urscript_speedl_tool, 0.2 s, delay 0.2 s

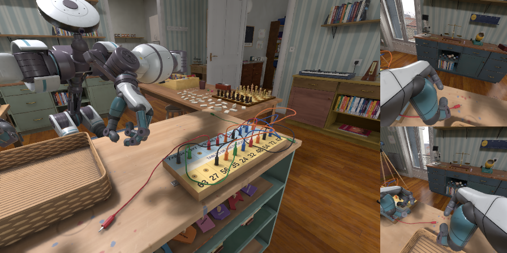R -330 145 279, 33 88 35, 73 0 -68, 11, tips 24 36 133, 26 81 136, 8 54 92. L -174 210 364, -28 80 -54, -90 -2 44, 11, tips 24 -35 133, 26 -81 135, 8 -54 93. Camera 372, -1 41 91, 100 2 0

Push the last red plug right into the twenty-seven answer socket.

speedl(in_tool([0.001, 0.000, 0.000, 0.00, 0.00, 0.00]), a=5) # right
rq_move(232) # right
set_thumb([0.000, 0.000, 0.000]) # right
set_index([0.000, 0.000, 0.000]) # right
set_middle([0.000, 0.000, 0.000]) # right
speedl(in_tool([-0.008, -0.011, 0.228, 0.04, 0.07, -0.04]), a=5) # left
rq_move(230) # left
set_thumb([0.000, 0.000, 0.000]) # left
set_index([0.000, 0.000, 0.000]) # left
set_middle([0.000, 0.000, 0.000]) # left
